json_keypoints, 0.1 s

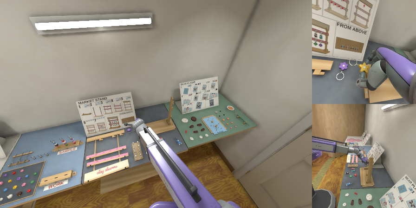R 670 353 60, 4 27 -96, 100 -10 1, 10, tips 17 27 104, 17 69 105, 7 34 76, -8 30 68, -17 30 61. Base. Camera 64 174 877, 74 2 -67, 2 -100 0
{"arm": {"points": [665.4, 320.7, 175.4, 655.0, 354.9, 59.9, 684.8, 352.0, 60.3], "thumb": [17.3, 26.5, 104.0], "index": [17.3, 69.5, 104.9], "middle": [6.6, 33.6, 75.8], "ring": [-8.3, 29.6, 68.4], "little": [-17.5, 30.5, 61.4]}, "base": [0.0, 0.0, 0.000]}

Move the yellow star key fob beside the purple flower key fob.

{"arm": {"points": [620.5, 350.9, 151.1, 611.1, 380.1, 34.7, 631.1, 380.1, 34.8], "thumb": [17.4, 29.4, 102.9], "index": [17.4, 67.3, 104.0], "middle": [6.5, 33.6, 76.3], "ring": [-8.8, 29.7, 66.9], "little": [-16.5, 30.6, 62.4]}}
